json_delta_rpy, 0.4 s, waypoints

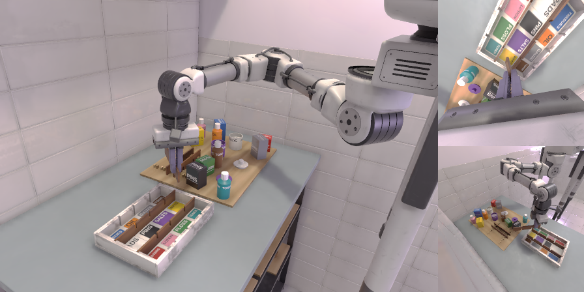R 638 197 145, 1 0 -100, 55 84 0, 4. Base. Camera 140 711 562, 52 -74 -44, -80 -60 6

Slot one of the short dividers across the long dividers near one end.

{"arm": {"position": {"x": -56.1, "y": 87.9, "z": -14.5}, "rotation": {"roll": 0.2, "pitch": 0.0, "yaw": 26.4}, "grip": 0.00}, "base": {"forward": -0.2, "left": 0.1, "turn_left": 0.0}}
